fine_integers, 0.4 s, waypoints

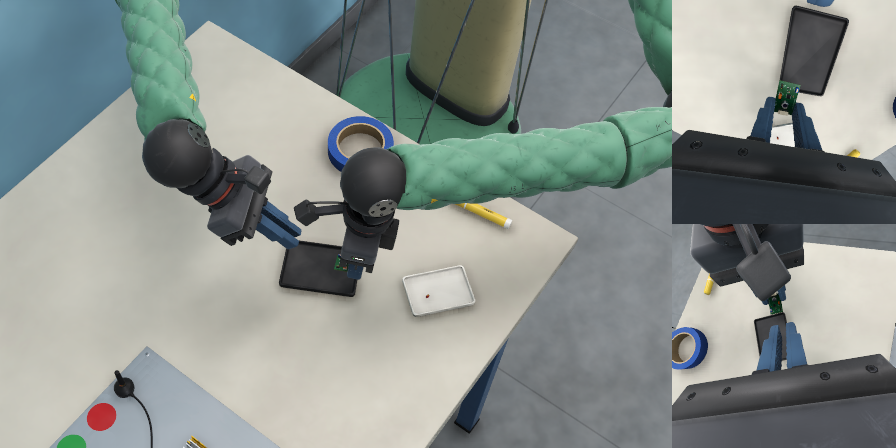R 810 327 164, -34 59 -73, 86 51 0, 8. L 748 401 96, 4 -7 -100, -86 -51 0, 24. Camera 1280 828 1261, -41 -36 -84, -67 75 0
80979,32672,16365,-12145,-21261,-4831,785,74800,40102,9615,26890,-15386,1153,2371

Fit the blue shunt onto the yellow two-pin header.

83931,27584,17766,-12073,-21225,-4756,892,74983,35248,5791,26903,-15339,1263,0
